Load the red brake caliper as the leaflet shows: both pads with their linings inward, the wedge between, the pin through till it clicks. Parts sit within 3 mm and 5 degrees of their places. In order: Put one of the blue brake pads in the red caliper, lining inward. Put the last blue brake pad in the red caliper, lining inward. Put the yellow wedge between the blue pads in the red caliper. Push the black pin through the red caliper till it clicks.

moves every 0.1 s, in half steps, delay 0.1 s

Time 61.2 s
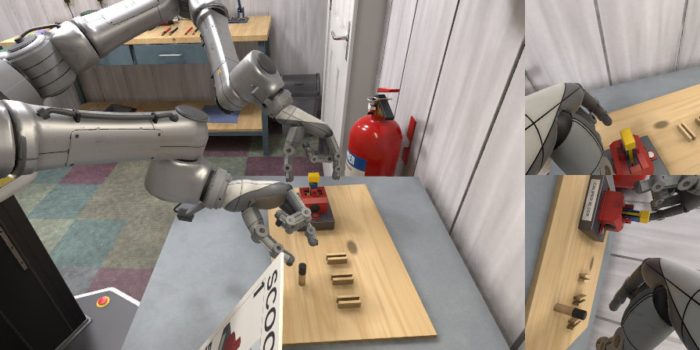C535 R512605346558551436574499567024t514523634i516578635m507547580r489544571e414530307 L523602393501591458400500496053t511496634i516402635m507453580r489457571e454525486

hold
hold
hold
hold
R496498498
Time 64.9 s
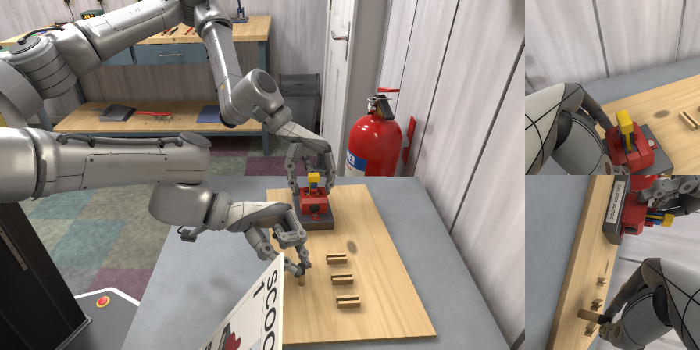C535 R512614345560550437573498568000t517539634i518561636m507548568r489546561e415535308 L523611393501591458400500497029t513482634i516420635m507453575r489457566e456530486

R494488499t503524490 Lt502473494m500500497r500499497
R496478498t503523491 Lt502473494m500500497r500499497
R496464498t503523491 Lt502473494m500500497r500499497
R496452498t503523491 Lt502473494m500500497
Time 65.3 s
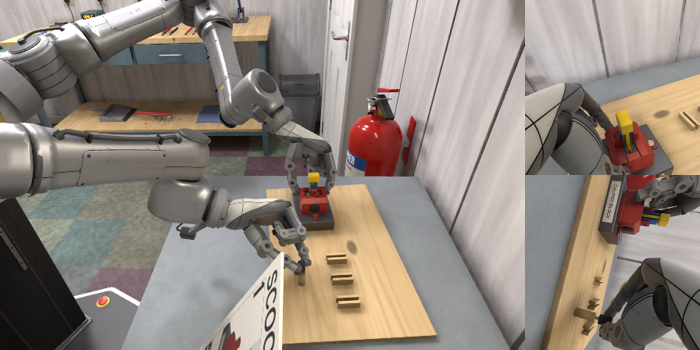C535 R512611345560550437573498568000t517539634i518562636m507549568r488546560e415534307 L523611393501591458400500497029t513481634i516420635m507453571r489456563e456530486

R496448498t503524491 Lt502473494m500499498r500499498
R498448502504502504500t503524490 Lt502473494m500499498r500498499
R503456510515508509500t503524490 Lt502473494
R512466517527514512500t503524490 Lt502473494
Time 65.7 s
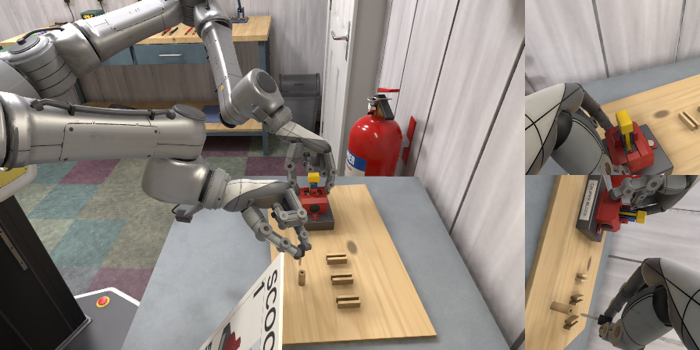C535 R512601346558552438574498568000t517538634i519561635m507549568r488546560e413527307 L523611393501591458400500497030t513481634i516419635m507452568r489454560e456530486

R516482525540518517500t503524490 Lt502473494
R518496526548520520500t503524490 Lt502473494
R519502528550520520500t503524490 Lt502473494
R519504528552520517500t503524490 Lt502473494
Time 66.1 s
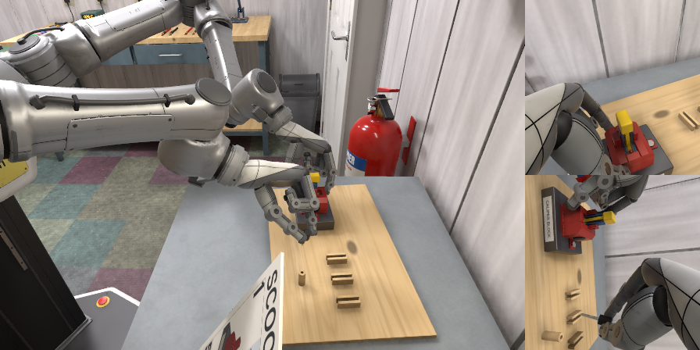C535 R515600351542575450583490555000t517539634i519561636m507549568r488546560e414528308 L523611393501591458400500497030t513481634i516419635m507452568r489453560e456530485

R517504529554518515500t503524490 Lt502473494
R516506525555516511500t503524490 Lt502473494
R514506523555514509500t503524490 Lt502473494
R514508523557512505500t503524490 Lt501473494
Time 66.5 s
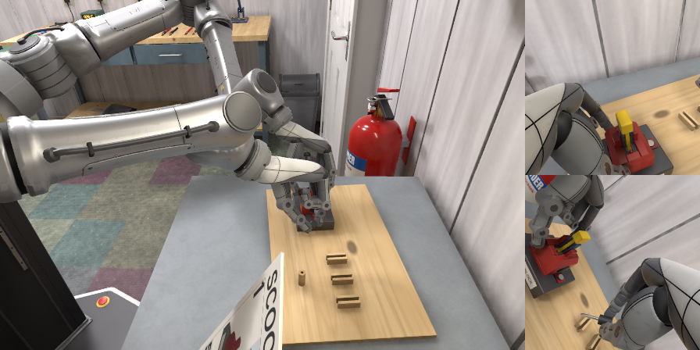C535 R519602358528593477591482538000t517539634i519561636m507549568r488546560e415538307 L523611393501591458400500497030t513481634i516419635m507452568r489453560e456530486

R512508525557512505500t503524490 Lt501473494
R510510523556512503500t503524490 Lt501473494
R506512526556512501500t503524490 Lt501473494
R504512524556510499500t503524490 Lt501473494
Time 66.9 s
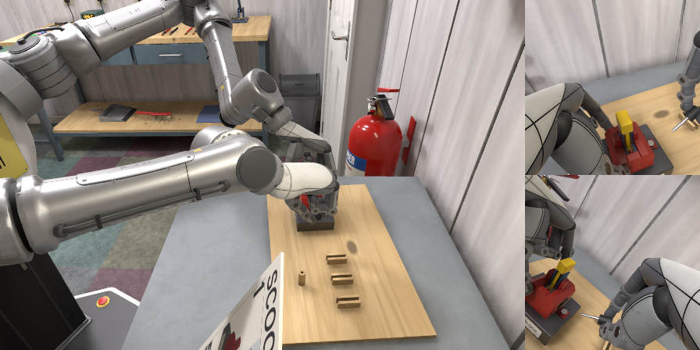C535 R522604365524596514594474521000t517539634i519561636m507549568r488546560e416550303 L523611393501591458400500497030t513481634i516419635m507452568r489453560e456530486

R500512524556508497500t503524490 Lt501473494
R496510520550506496500t503524490 Lt501473494
R493508515536504497500t503524490 Lt501473494
R495504510520504498500t503524490 Lt501473494
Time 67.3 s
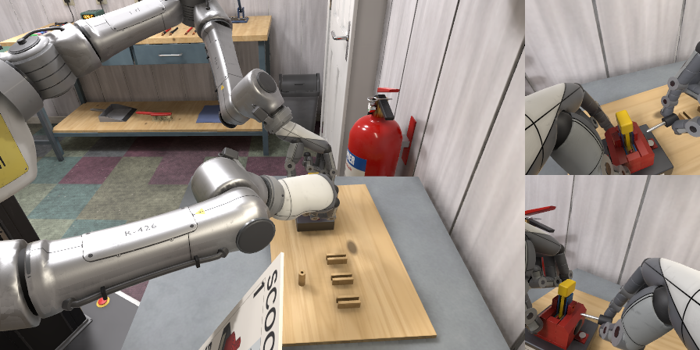C535 R523606371527585546595468504000t517539634i519561636m507549568r488546560e414564299 L523611393501591458400500497030t513481634i516419635m507452568r489453560e456530486

R495500507510502499500t503524490 Lt501473494
Rt503524490 Lt501473494
Rt504524490 Lt501473494
Rt504524490 Lt501473494
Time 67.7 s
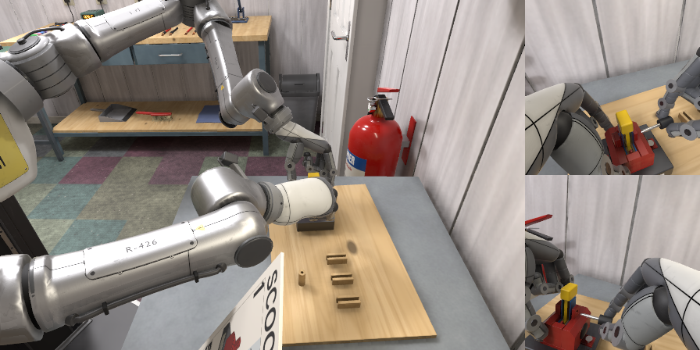C535 R523607372527581551595467501000t517539634i519561636m507549568r488546560e413568298 L523611393501591458400500497030t513481634i516419635m507452568r489453560e456530486

Rt504524490 Lt501473494
R494498503500502498500t504524490 Lt501473494
R494498505502502498500t504524490 Lt501473494
R495496508502502500500 Lt501473494
R497498508502502502500 Lt501473494
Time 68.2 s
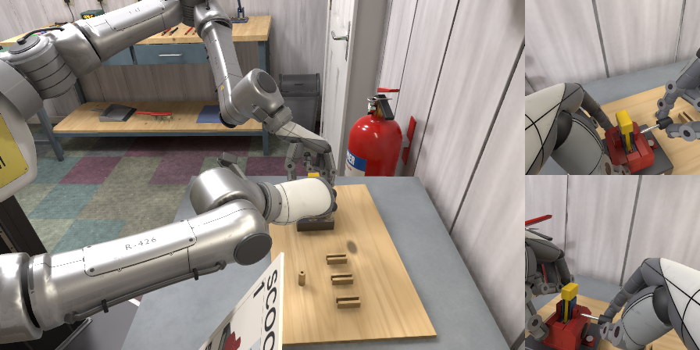C535 R523607373529581551594467500000t517539634i519561636m507549568r488546560e413568298 L523611393501591458400500497030t513481634i516419635m507452568r489453560e456530486

R495496510 Lt501473494
R495496510 Lt500473494
R495496512 Lt500473494
R495498512 Lt500473494
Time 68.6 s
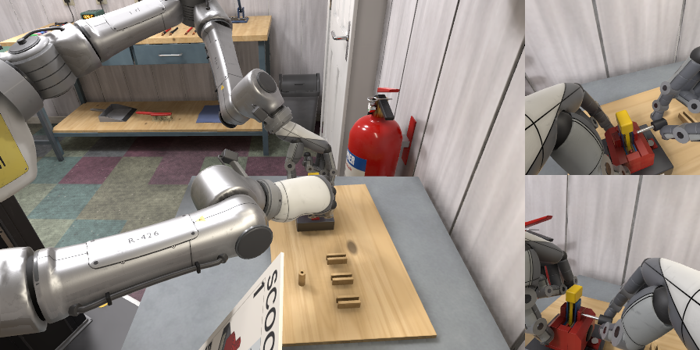C535 R523607375528581552595467499000t517539634i519561636m507549568r488546560e413567300 L523611393501591458400500497030t513481634i516419635m507452568r489453560e456530486

R493496513 Lt500473494
R493496513 Lt500473494
R493498513 Lt500473494
R493498515 Lt500473494
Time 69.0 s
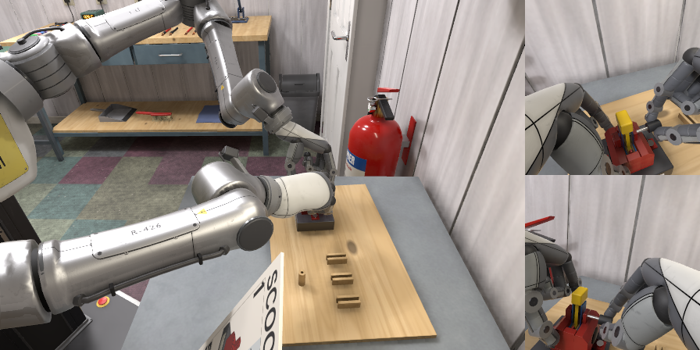C535 R523607377528581552595467499000t517539634i518561636m507549568r488546560e414566301 L523611393501591458400500497030t513481634i516419635m507452568r489453560e456530486

R493498515 Lt500473493
R493498515 Lt500473493
R493498517 Lt500473494
R494496519 Lt500473494
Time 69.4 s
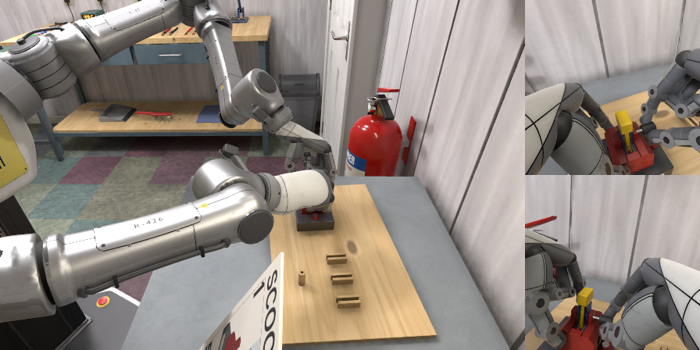C535 R523607379528581551595467499000t517539634i518561636m507549568r488546560e415566303 L523611393501591458400500497030t513481634i515419635m507452568r489453560e456530486

R494496521 Lt500473494
R493498517 Lt500473494
R493498515 Lt500473494
R493498515 Lt499473494
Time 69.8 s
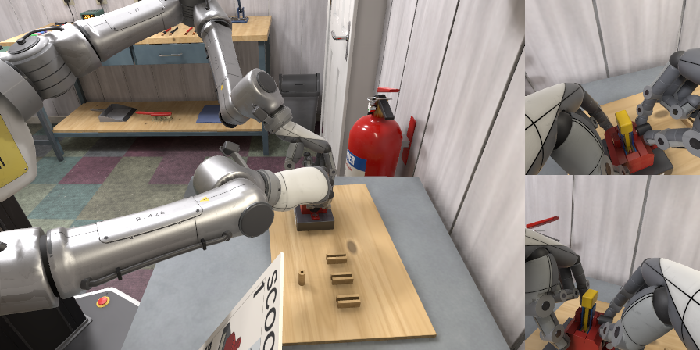C535 R523607381528581551595467499000t517539634i518561636m507549568r488546560e415565304 L523611393501591458400500497030t513481634i515420635m507452568r489453560e456530486

Lt499473494
Lt499473494
Lt499473494
Lt499473494
R493500513 Lt499473494
R493500515 Lt499473494
Lt499473494
R494500519 Lt499473494
